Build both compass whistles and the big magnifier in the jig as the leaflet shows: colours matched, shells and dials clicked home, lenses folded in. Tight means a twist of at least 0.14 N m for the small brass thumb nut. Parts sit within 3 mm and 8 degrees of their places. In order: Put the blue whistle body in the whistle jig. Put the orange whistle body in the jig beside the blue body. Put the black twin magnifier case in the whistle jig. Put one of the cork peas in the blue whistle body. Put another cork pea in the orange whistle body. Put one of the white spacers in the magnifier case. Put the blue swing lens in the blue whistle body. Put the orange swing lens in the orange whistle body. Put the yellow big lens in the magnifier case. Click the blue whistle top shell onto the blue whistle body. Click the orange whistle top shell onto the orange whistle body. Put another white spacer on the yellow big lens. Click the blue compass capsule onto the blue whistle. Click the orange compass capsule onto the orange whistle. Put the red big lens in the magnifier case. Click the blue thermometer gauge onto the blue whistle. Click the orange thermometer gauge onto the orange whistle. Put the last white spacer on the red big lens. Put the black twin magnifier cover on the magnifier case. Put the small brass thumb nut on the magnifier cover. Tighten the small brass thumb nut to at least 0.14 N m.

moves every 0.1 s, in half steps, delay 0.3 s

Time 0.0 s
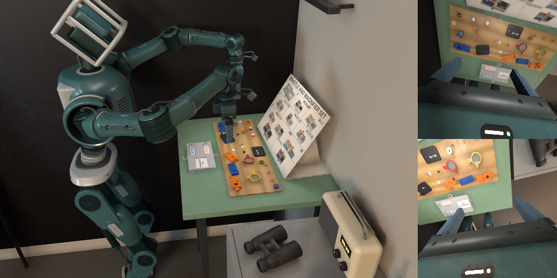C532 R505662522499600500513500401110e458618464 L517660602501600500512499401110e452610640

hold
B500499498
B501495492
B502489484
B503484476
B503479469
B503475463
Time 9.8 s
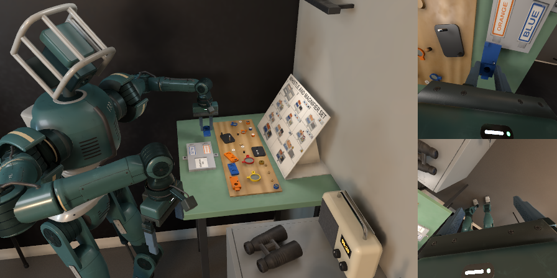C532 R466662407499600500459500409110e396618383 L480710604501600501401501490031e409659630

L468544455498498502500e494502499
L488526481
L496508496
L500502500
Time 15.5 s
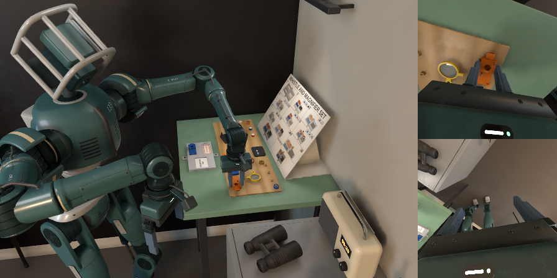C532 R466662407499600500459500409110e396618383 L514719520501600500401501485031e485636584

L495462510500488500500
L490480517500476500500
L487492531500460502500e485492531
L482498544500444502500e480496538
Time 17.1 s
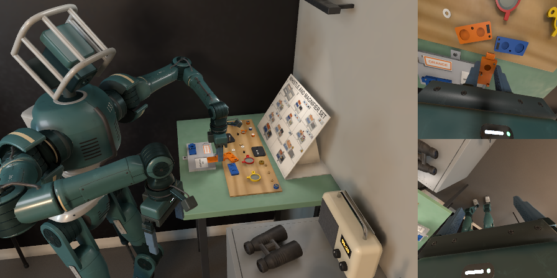C532 R466662407499600500459500409110e396618383 L497712559500600499532499405031e454639621

L471500568500410500500
L469500567502412500500e423522523
L474500558502424500500
L480502546500436500500
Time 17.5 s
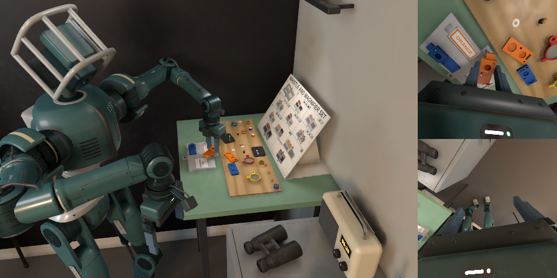C532 R466662407499600500459500409110e396618383 L491712574501600500586499449031e437642629

L484504537500452500500
L490508523500468500500
L495522512500484500500
L498532504
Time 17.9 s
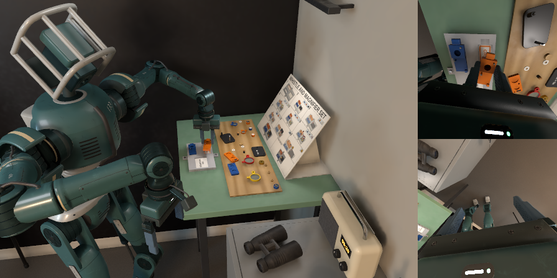C532 R466662407499600500459500409110e396618383 L485712587501600500600499501031e425646632

L500524502
L500510500500500500500
hold
hold
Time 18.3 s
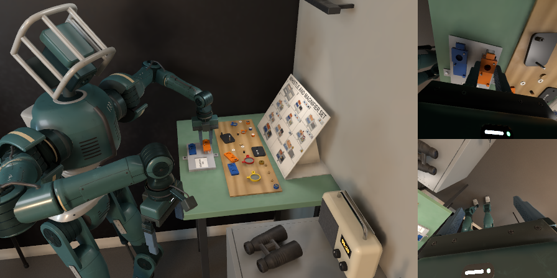C532 R466662407499600500459500409110e396618383 L484717589501600500599499512031e424645632

hold
L502502500
L500504502e500508498
L500506502
L500506500
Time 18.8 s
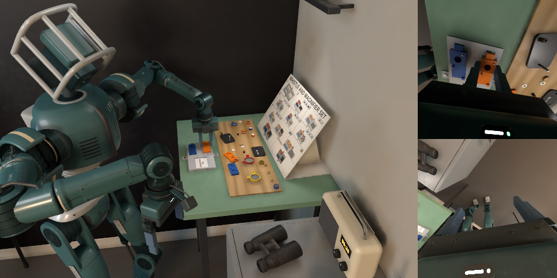C532 R466662407499600500459500409110e396618383 L484718589501600500599499512031e425645632

L500506500
L500506500
hold
hold
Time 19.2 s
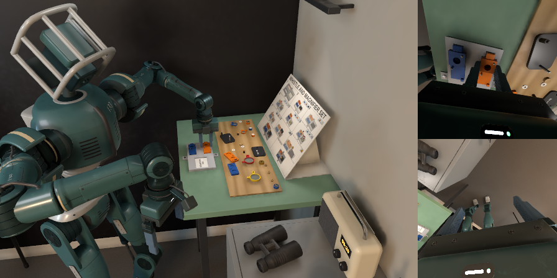C532 R466662407499600500459500409110e396618383 L484719589501600500599499512031e425646632

L500500500500500500533
hold
hold
hold
hold
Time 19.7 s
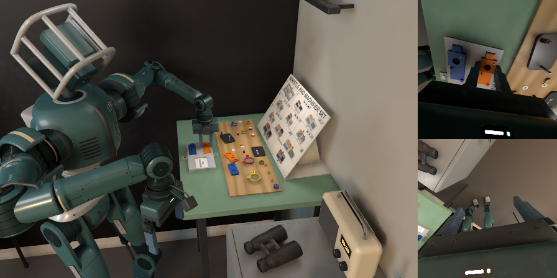C532 R466662407499600500459500409110e396618383 L484719589501600500599499512038e425646632

L500494500
L508466505502498500500
L523440516500494500500
L560450542500482500500
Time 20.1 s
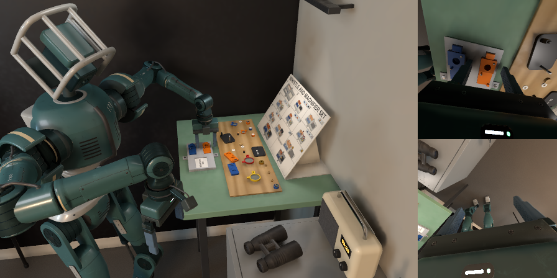C532 R466662407499600500459500409110e396618383 L484719589501600500599499512064e425646632

L596476565500472500500e551494491
L602496568500472500500e559492488
L585504558500476500500
L547504533500486500500
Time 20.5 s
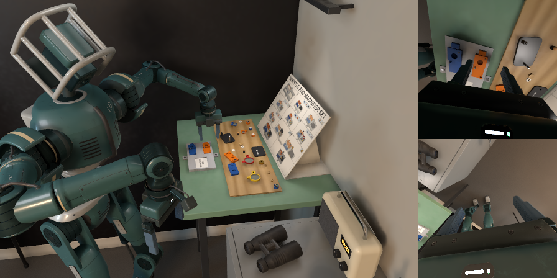C532 R466662407499600500459500409110e396618383 L494709596501600500598499521064e430645631

L517502512
L502500502502500498500
hold
hold
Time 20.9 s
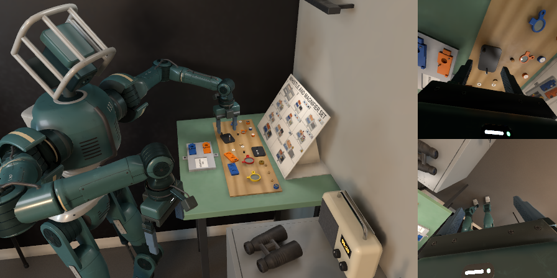C532 R466662407499600500459500409110e396618383 L509710606500600499594500535064e438643629

L500522500
L500542500
L500544502
L500534500
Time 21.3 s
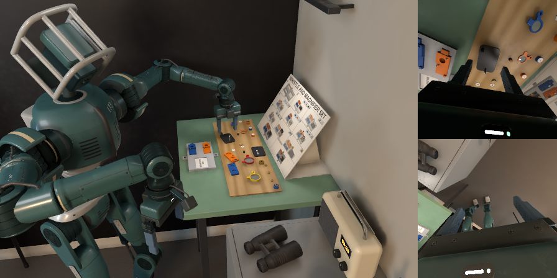C532 R466662407499600500459500409110e396618383 L509710606501600500594499535064e438643629

L498522500
L500512500
L500506500
hold
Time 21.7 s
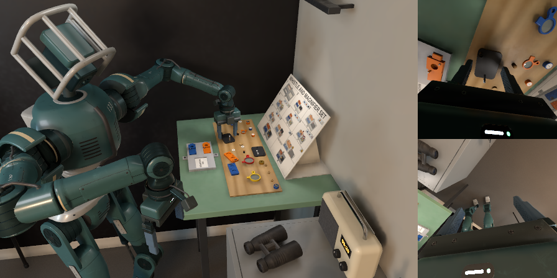C532 R466662407499600500459500409110e396618383 L509719606501600500594499535064e440642628

hold
L500500500500500500460
L500500500500500500460
L500500500500500500460
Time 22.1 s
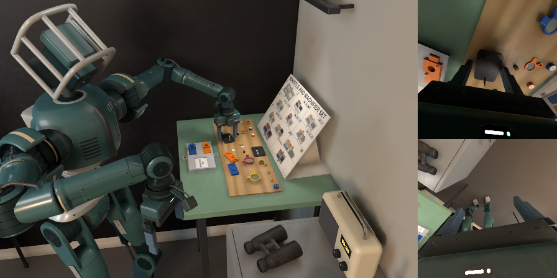C532 R466662407499600500459500409110e396618383 L509720606501600500594499535064e440642628

L500500500500500500460
L500496500500500500490
L500476500500500500490
L500456498500502500490
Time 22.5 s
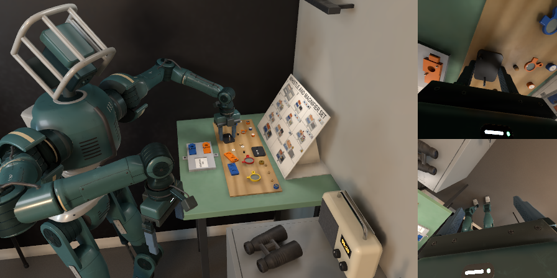C532 R466662407499600500459500409110e396618383 L509720606501600500594499535051e440642628

L496464496500510500500
L495480491500520500500
L492494483500536500500
L486498477500550500500
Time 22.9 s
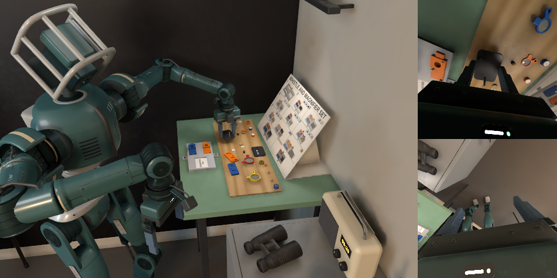C532 R466662407499600500459500409110e396618383 L508713605501600500595499532051e438642629

L479500468500566500500e488508503
L476500462500578500500
L476500460500586500500
L474500459500590502500
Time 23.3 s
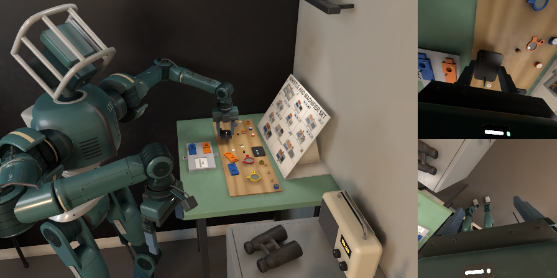C532 R466662407499600500459500409110e396618383 L505712600501600500600499495051e437643629

L472500457498590502500
L474500455498590500500
L474500457500592500500e498506500
L474500457500592500500
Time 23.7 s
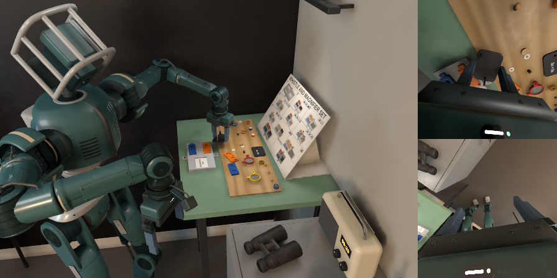C532 R466662407499600500459500409110e396618383 L499712591501600500575499434051e436643629

L474500457500590500500
L472500457500592502500
L474498457500590502500
L474500457500590500500
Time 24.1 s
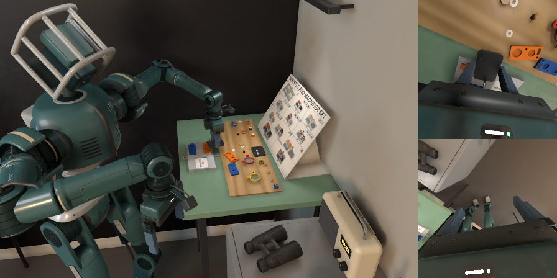C532 R466662407499600500459500409110e396618383 L493713581501600500514500401051e436643629

L474500457500592500500
L472500457500592500500
L474500457498590500500
L476500460498584500500
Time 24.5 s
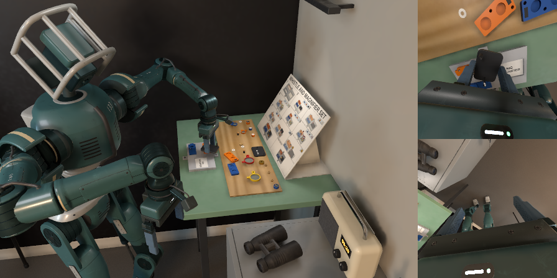C532 R466662407499600500459500409110e396618383 L487712572501600500447500415051e440641628

L477500464500574500500
L483500470500562500500
L488502479500546502500
L491508487500528500500
